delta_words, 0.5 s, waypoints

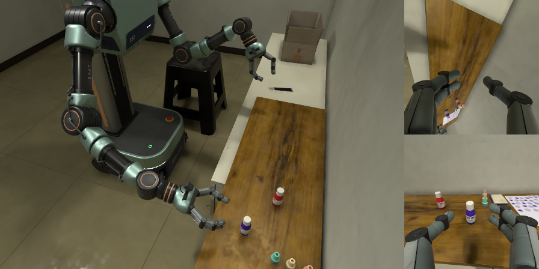R 56 713 434, 94 21 -25, -26 -1 -97, 62, tips 0 -40 146, 12 39 147, -12 39 147. L 284 615 1058, 48 74 -47, 83 -56 -3, 41, tips 0 30 145, 12 -29 147, -12 -29 147. Camera 1240, 0 68 73, 100 0 0

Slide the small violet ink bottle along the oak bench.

R right 1 down 47 open 1t500500500i500500500m500500500 L down 48 open 1t500500500i500500500m500500500
